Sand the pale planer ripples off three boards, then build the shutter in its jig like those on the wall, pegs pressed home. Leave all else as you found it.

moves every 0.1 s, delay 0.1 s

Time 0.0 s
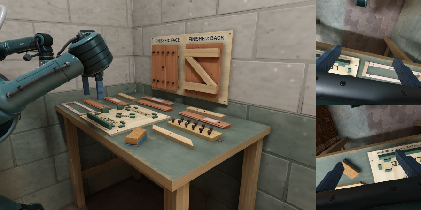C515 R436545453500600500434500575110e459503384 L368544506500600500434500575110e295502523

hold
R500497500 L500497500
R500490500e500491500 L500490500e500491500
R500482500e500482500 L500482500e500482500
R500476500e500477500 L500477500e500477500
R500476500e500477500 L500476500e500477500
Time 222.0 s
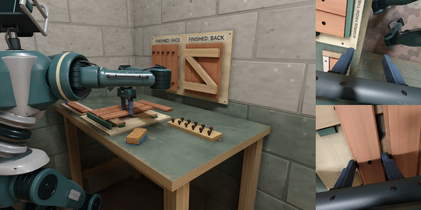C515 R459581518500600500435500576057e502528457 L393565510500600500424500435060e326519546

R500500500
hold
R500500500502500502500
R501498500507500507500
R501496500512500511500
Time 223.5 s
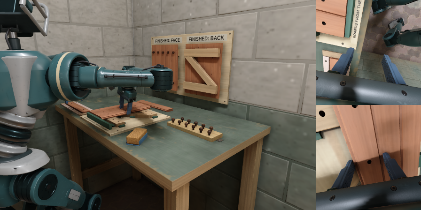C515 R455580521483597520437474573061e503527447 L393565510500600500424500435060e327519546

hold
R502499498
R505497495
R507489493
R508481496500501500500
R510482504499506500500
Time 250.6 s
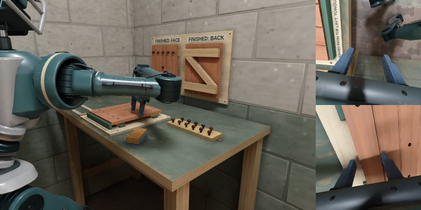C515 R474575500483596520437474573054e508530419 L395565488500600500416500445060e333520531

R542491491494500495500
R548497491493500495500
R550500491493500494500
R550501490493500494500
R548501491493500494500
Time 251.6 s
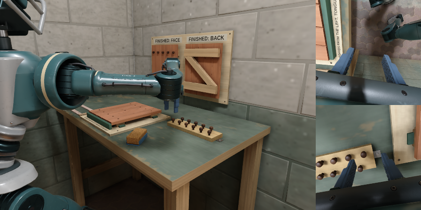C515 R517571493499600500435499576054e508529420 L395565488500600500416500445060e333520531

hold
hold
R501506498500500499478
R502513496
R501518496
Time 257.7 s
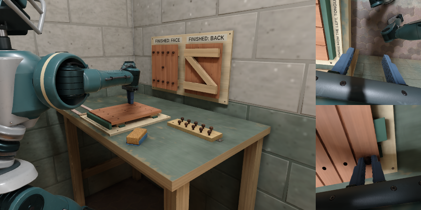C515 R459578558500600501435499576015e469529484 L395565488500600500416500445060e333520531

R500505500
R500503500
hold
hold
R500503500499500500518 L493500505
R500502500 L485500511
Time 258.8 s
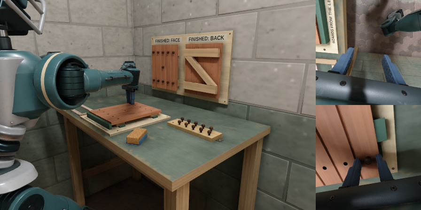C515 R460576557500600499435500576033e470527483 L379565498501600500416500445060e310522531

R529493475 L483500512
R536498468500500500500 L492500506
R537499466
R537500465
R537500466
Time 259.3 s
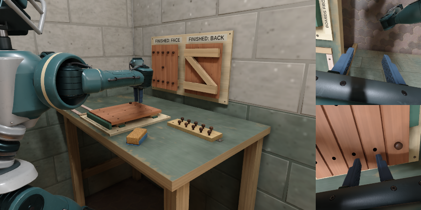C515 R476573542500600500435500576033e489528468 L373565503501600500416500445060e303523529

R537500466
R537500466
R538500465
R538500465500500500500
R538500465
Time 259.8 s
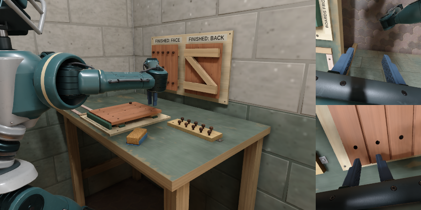C515 R494573526500600500435500576033e499529452 L373565503500600500416500445060e304522529

R537500466
R537500466
R537500466
R538500465
R537502466
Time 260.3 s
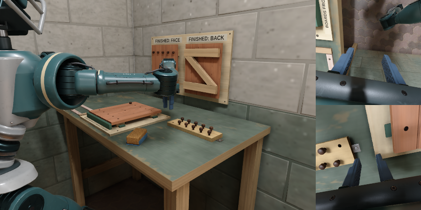C515 R517573506500600500435500576033e507528431 L373565503500600500416500445060e304522529

R532510471
R524518478
R513522487
R504520495
R500512500
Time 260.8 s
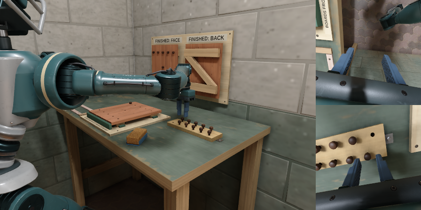C515 R530580494500600500435500576033e508530423 L373565503500600500416500445060e304522529

hold
hold
hold
R500500500500500500468
hold
hold
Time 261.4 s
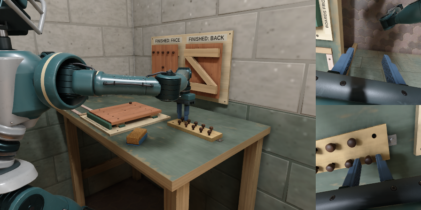C515 R530582494500600500435500576024e507530423 L373565503500600500416500445060e304522529

hold
hold
hold
R500494500
R500484500
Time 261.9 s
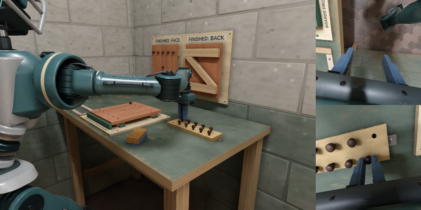C515 R530582494500600500435500576015e507530423 L373565503500600500416500445060e304522529

R496472501
R489463504
R477465508
R462478512
R452491515
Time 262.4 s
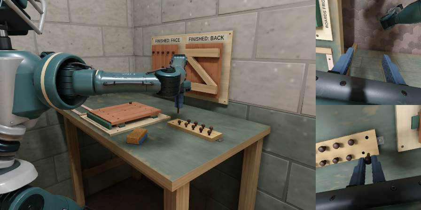C515 R520566497500600500435500576015e507527425 L373565503500600500416500445060e304522529

R449498516
R448500515
R448500516
R448500516
R448501516e495500523
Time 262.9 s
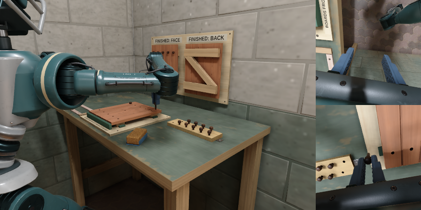C515 R492565505501600500435501576015e506528434 L373565503500600500416500445060e304522530

R448500516e493498527
R448499516
R448500516
R448500516
R448500516
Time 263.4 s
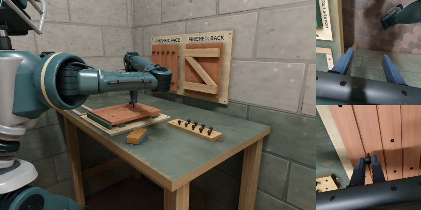C515 R466566512501600500435501576015e502528447 L373565503500600500416500445060e304522529

R448500516
R449500515e479490534
R449500515e477486533
R450499515
R451500515
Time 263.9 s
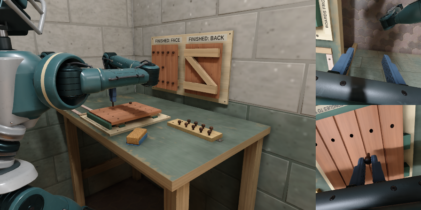C515 R438566520501600500435501576015e490525466 L373565503500600500416500445060e304523530

R458500513
R469500509
R482500505
R493500502
hold
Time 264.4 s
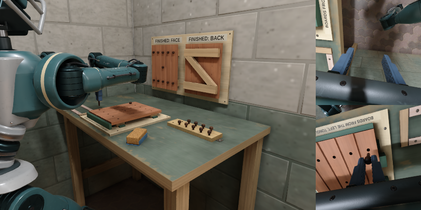C515 R421566525500600500435500576015e477524478 L373565503500600500416500445060e304523530

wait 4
R501501500
hold
hold
hold
R500505499
R499511498
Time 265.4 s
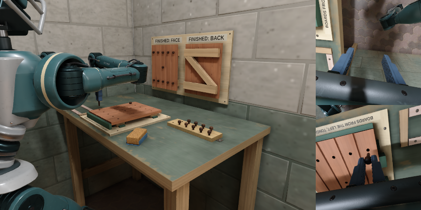C515 R422566525500600500435500576015e478525478 L373565503500600500416500445060e304523529

R499511499
R500508500
R500506500
R500505500
R500505500
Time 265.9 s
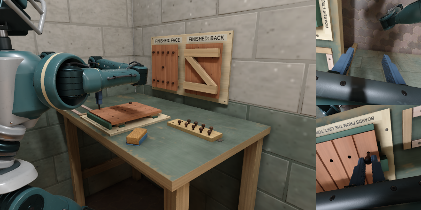C515 R421571525500600500435500576015e478527478 L373565503500600500416500445060e304523529

R500506500
R500508500
R500511500
R500512500
R500512500
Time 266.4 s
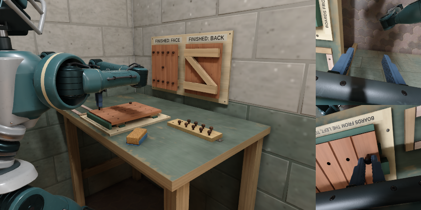C515 R421575525500600500435500576015e478529478 L373565503500600500416500445060e304523529

R500513499
R500515499
R501516499
R501513499
R501507499
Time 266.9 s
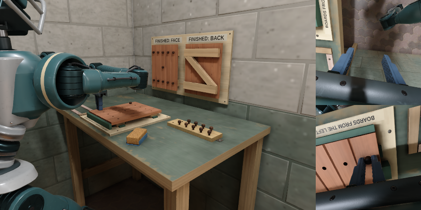C515 R421578525500600501435500576015e478531477 L373565503500600500416500445060e304523530

R501503499
R501502499
hold
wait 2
R501501499499500500518
hold
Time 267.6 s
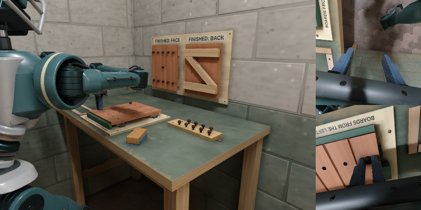C515 R421578525500600500435500576015e478531477 L373565503500600500416500445060e304523529

R500500500
R500498500
R502490499
R508483497
R523486491
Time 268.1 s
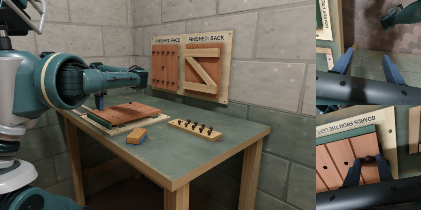C515 R422576524500600500435500576033e479529477 L373565503500600500416500445060e304523530

R538493485
R546498481
R549500480
R549500480
R550500479
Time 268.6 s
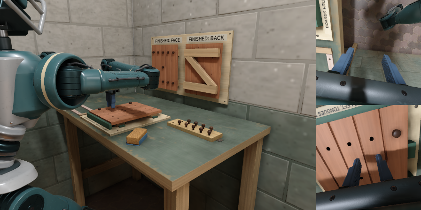C515 R444573516500600500435500576033e495529459 L373565503500600500416500445060e304523529

R549500479
R549500480
R550500480
R550500480
R549500480
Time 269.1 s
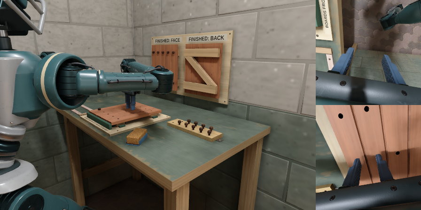C515 R468573506500600500435500576033e504529442 L373565503500600500416500445060e304523529

R549500480
R549500479
R549500479
R549500480500500499500
R549501480
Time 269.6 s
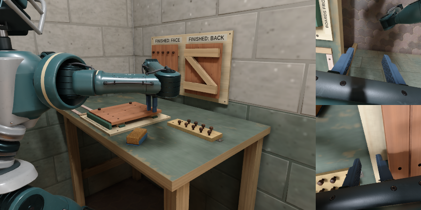C515 R497573494499600500435500576033e508528420 L373565503500600500416500445060e304523529

R549501479
R548501480
R543509482
R534518486
R519522492
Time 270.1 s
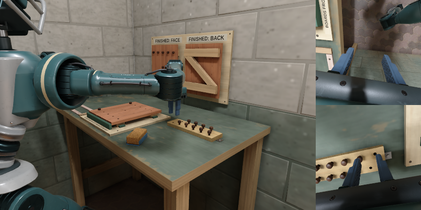C515 R520574485500600500435500576033e508527412 L373565503500600500416500445060e304523529

R507520497
R501512500
hold
R499500500
R499500500
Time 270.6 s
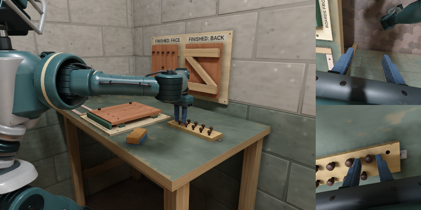C515 R526582483500600500435500576033e508528411 L373565503500600500416500445060e304523529

R500500500500500500468e501496500
hold
hold
hold
hold
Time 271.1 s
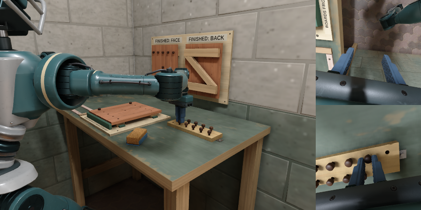C515 R525582483500600500435500576015e508527411 L373565503500600500416500445060e304523529

hold
R500499499
R500490499
R500479501
R496467505
R490462513
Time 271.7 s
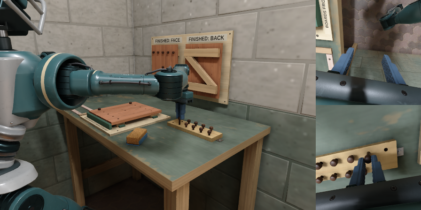C515 R525574484500600500435500576015e508526412 L373565503500600500416500445060e304523530

R480471524
R471484535
R467494540
R466499541
R466501541
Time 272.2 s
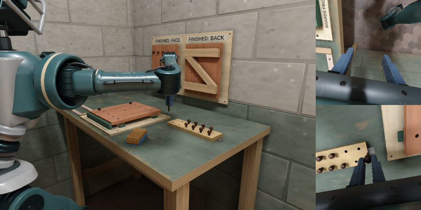C515 R510566501500600499435501576015e507526429 L373565503500600500416500445060e304523530

R465500541
R466500540
R466500540e487496540
R467501540
R466500541
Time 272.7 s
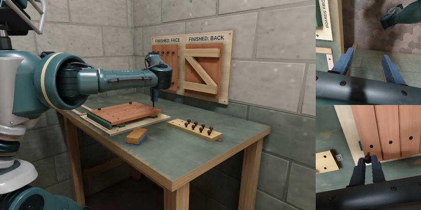C515 R491565523500600499435501576015e500525451 L373564503500600500416500445060e304522530

R466501540
R466500540
R467500539
R470500536
R477500528
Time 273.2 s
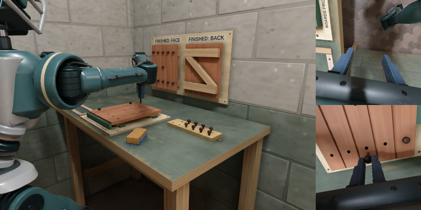C515 R475566542500600499435501576015e488524468 L373565503500600500416500445060e304522530

R484500519
R492500510
hold
R500500500
hold
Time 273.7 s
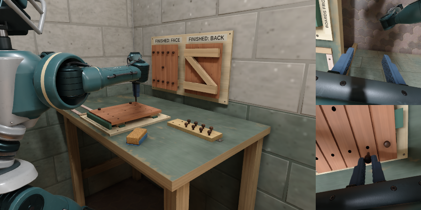C515 R469566549500600500435500576015e479523477 L373565503500600500416500445060e304522530

R499501499
R498506498
R496511496
R497511497
R499508499
